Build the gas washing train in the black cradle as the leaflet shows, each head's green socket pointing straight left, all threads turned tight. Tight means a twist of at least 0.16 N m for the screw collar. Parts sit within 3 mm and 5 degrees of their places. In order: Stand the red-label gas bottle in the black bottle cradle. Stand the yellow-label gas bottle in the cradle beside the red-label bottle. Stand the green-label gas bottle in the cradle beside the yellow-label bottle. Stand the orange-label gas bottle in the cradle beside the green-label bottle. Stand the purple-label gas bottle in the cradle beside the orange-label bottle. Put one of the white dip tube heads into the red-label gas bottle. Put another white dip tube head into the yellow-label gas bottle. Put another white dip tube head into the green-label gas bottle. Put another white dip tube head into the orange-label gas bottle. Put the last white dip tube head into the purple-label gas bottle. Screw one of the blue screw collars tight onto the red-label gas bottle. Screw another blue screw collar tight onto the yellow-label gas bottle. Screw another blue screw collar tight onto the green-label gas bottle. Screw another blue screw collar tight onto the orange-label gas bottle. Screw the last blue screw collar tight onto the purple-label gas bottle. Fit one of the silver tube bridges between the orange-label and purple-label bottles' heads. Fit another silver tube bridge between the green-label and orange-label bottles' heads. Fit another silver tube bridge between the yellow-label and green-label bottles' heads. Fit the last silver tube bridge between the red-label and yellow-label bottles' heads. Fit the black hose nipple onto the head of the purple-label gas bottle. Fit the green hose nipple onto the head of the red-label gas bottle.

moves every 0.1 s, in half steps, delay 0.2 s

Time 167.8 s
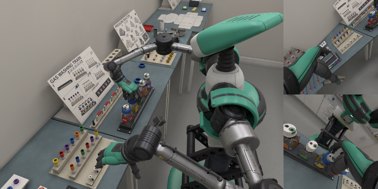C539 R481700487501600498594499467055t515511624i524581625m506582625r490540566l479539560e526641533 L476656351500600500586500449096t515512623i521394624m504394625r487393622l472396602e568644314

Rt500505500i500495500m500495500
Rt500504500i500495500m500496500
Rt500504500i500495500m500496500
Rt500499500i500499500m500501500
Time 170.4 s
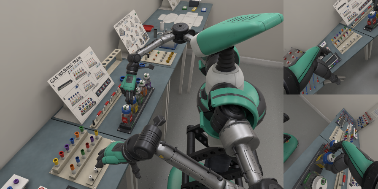C539 R481700486501600500455500411041t515519624i524574625m507575625r490542556l478542551e553635560 L476656351500600500586500449096t515512623i521394624m504394625r487393622l472396602e568644314

R500500498500580498500e511484501
R500502500500582498500e500510500
R498500500500590500500
R499500502502598500500
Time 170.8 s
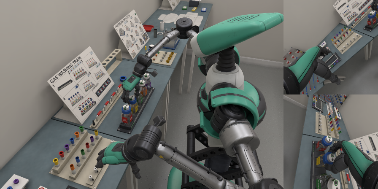C539 R481700486501600499414501448041t515519624i524574625m507575625r490542556l478542551e556632561 L476656351500600500586500449096t515512623i521394624m504394625r487393622l472396602e567644314

R498500500502604500500
R498500500502608500500e431486453
R498500500500610500500
R499500502501610498500
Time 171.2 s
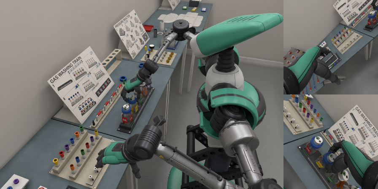C539 R481700486501600499401501515041t515519624i524574625m507575625r490542556l478542551e547632555 L476656351500600500586500449096t515512623i521394624m504394625r487393622l472396602e567644314

R500502500501610498500e422502427
R500502500501604498500
R500502500501586498500
R500500500501568498500e464506453
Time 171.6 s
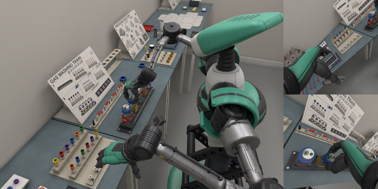C539 R480701487500600498437501578041t515519624i524574625m507575625r490542556l478542551e533632542 L476656351500600500586500449096t515512623i521394624m504394625r487393622l472396602e568644314

R502500501501560498500e472482455
R502500501500560498500e476472454
R500500502500560498500e481466455
R500502500500558498500e483470455
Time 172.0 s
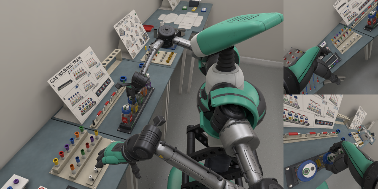C539 R481701487500600499477501597041t514519624i524574625m507575625r490542556l478542551e527630533 L476656351500600500586500449096t515512623i521394624m504394625r487393622l472396602e568644314

R500500500500558500500t506532491i498485497m499484496r500501500e485470454
R502500501500554500500e488472460
R502500501500540500500t510532491
R502500501500526498500e496490484
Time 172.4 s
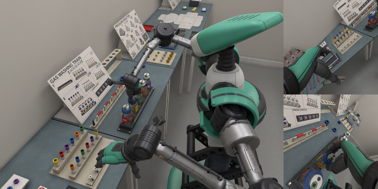C539 R480701487500600499517501599040t510519624i525573625m507576625r490543556l478542551e524623524 L476656351500600500586500449096t515512623i521394624m504394625r487393622l472396602e568644314

R502500501500520498500e497490486
R502500501500522500500t512532490
R502500500500494500500e502506508
Rt516532491m498483495
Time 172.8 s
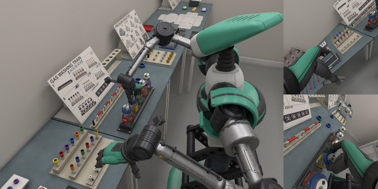C539 R480701487501600500532500595040t509519624i525572625m507576625r490543556l478542551e523622521 L476656351500600500586500449096t515512623i521394624m504394625r487393622l472396602e568644314

hold
hold
hold
Rt508517497i498492499m500492498
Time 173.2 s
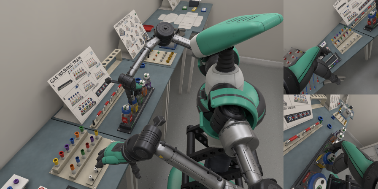C539 R480701487501600500525500597041t511518624i525573625m506575625r490543556l478542551e524622522 L476656351500600500586500449096t515512623i521394624m504394625r487393622l472396602e567645314

Rt499500500i500499500m501500500
Rt500499500i500501500m500501500
Rt500499500i500502500m500502500
Rt501499500i500503500m499502500
Rt501498500i500503500m500503500
Rt503492500i499508500m500508500r500499502l500499503
Rt504491500r500498506
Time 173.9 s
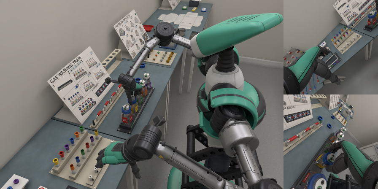C539 R481701487501600499526500597046t510515624i526576626m506578625r490543556l478542551e524623523 L476656351500600500586500449096t515512623i521394624m504394625r487393622l472396602e567644314

Rt504495500i499505500m501503500r500499505l501498506
Rt502500500i499502500r500499503l500499503
R500484502500494500500t501499500i499504500m500502500r500500502l500500503
R499458504500486500500t500499500i499503500r500500502l500500502e516462504
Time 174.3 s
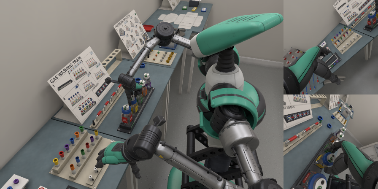C539 R481701487501600499526500596060t515508624i525583626m506584625r490541561l478540555e524623523 L476656351500600500586500449096t515512623i521394624m504394625r487393622l472396602e567644314

R495434522500470502500r500500502e531440517
R491426548500448502500m500501500r500500502e550436543
R488446577500434500500r500500502l500500501e562462577
R481480599500430500500e567494597
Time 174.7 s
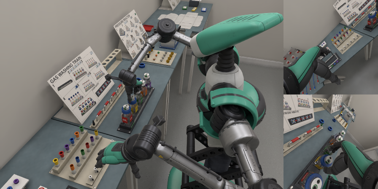C539 R480692490500600499512501599063t515507624i524586626m506586625r490541563l478540558e529613527 L476656351500600500586500449096t515512623i521394624m504394625r487393622l472396602e567644314

R478514612500432500500e572514602
R479532614502434500500r500499501e575528597
R480536610500434502500l501499501e582554597
R479536608500436502500e587568592
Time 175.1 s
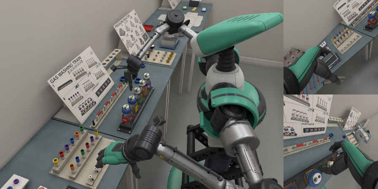C539 R476689509501600499465501594064t515507624i523586626m506586625r490541565l478540559e543614546 L476656351500600500586500449096t515512623i521394624m504394625r487393622l472396602e568644314

R480538612500436502500e595578584
R481538614500436502500e592566564
R481538614500436502500e584554547
R480538610500436502500e570552532
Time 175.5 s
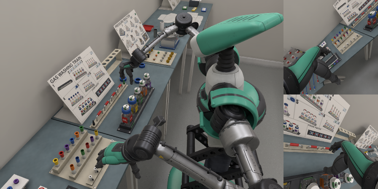C539 R472696531501600499427501569064t515507624i523586626m506586625r490540566l479539560e561628562 L476656351500600500586500449096t515512623i521394624m504394625r487393622l472396602e568644314

R482538610500436500500 Le500500500
R483540607500438500500
R480530604499440502500
R485534598499444502500
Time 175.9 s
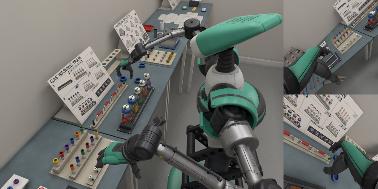C539 R468704552502600499405502531064t515507624i523586626m506586625r490540566l479539560e571635567 L476656351500600500586500449096t515512623i521394624m504394625r487393622l472396602e567644314

R482530593499448502500
R484538586500448502500e463546491
R484550578500446502500e444556481
R492558551500458502500
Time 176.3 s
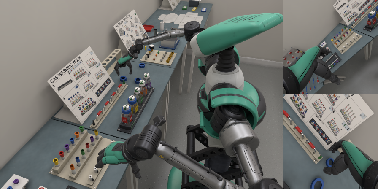C539 R465710572501600499400501493064t515507624i523586626m506586625r490540566l479539560e567641566 L476656351500600500586500449096t515512623i521394624m504394625r487393622l472396602e567644314

R495552520501474504500
R500534502
R502514500
hold
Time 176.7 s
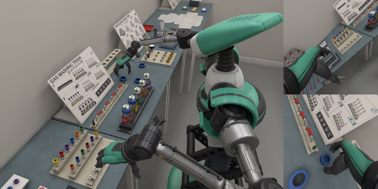C539 R463721580501600499405500469064t515507624i523586626m506586625r490540566l479539560e559649563 L476656351500600500586500449096t515512623i521394624m504394625r487393622l472396602e568644314

R500498500500500500500
hold
hold
hold
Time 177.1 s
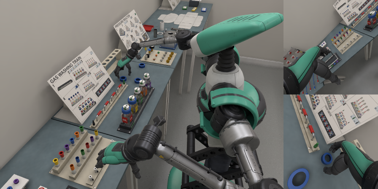C539 R463722580500600499405500468064t515507624i523586626m506586625r490540566l479539560e559649563 L476656351500600500586500449096t515512623i521394624m504394625r487393622l472396602e568644314

R494508501502498500500t500502500i500499500m500498500
R490518500i501500500m500499500
R490530500t501507500i500497500m500497500r500500499l500500499
R496532501t500502500i500498500r499500500l500501500
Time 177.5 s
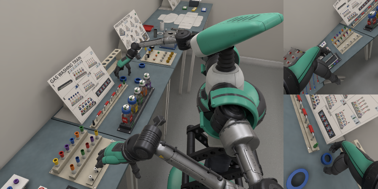C539 R462723580500600500405500467062t515508624i524585626m506585625r490540566l479539560e557650562 L476656351500600500586500449096t515512623i521394624m504394625r487393622l472396602e568644314

R500522500500500502500t500503500l500501500
Rt500510499i500495500m500494499r500501498l500500499
Rt500502500i500499500m500499500r501500500l500499500
Rt500507500i500496500m500496500r500500499l500500499
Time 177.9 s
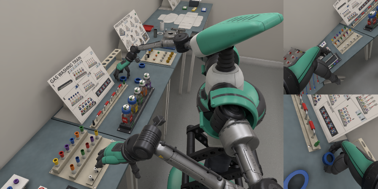C539 R461728580500600500405500468054t515514624i524583626m506582625r490540565l479540559e556653561 L476656351500600500586500449096t515512623i521394624m504394625r487393622l472396602e568644314

R500500500t500501501i500497500m500497501r500500501l500500501
Rt500503500i500495500m500495500
Rt500503500i500495500m500495500r500500501
Rt500501500i500499500m500499500
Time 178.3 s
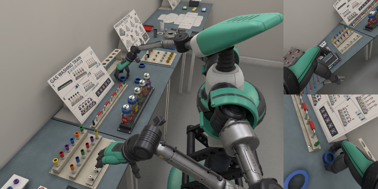C539 R461728580500600500405500468045t515518625i524578626m506577626r490540566l478539559e556653561 L476656351500600500586500449096t515512623i521394624m504394625r487393622l472396602e568644314

Rt500509499i500497500m500497499r500500499l501500499
Rt501517497i499494499m500493498r500500497l501500497
Rt501522495i499490498m500490497
Rt502520495r500500497
Rt502520495i499489498m500489497r500500497l501500498
Rl501501498
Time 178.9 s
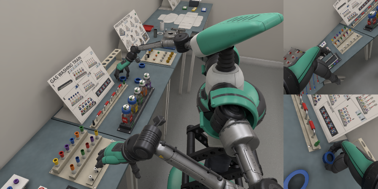C539 R461728580500600500405500467042t515520624i524577625m506577625r490540563l479539557e556653561 L476656351500600500586500449096t515512623i521394624m504394625r487393622l472396602e568644314

Rr500500497l501501498
Rr500500497l500500498
hold
R500484500500494500500t501520495r500501497l500500498
R500458500500488500500
